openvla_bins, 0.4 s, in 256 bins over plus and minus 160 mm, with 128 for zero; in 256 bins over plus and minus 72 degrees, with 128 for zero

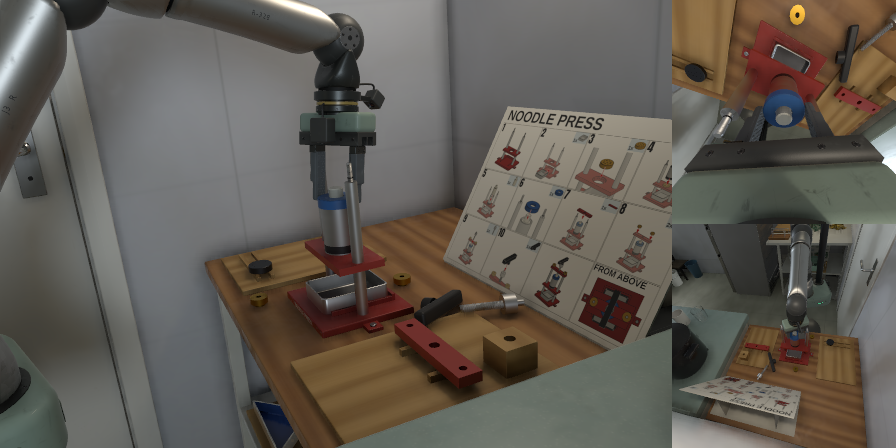R 1 -46 872, -1 99 16, 79 10 -61, 58. Base. Camera 395, -10 -95 -29

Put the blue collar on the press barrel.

128 128 128 128 128 129 162 128 128 128
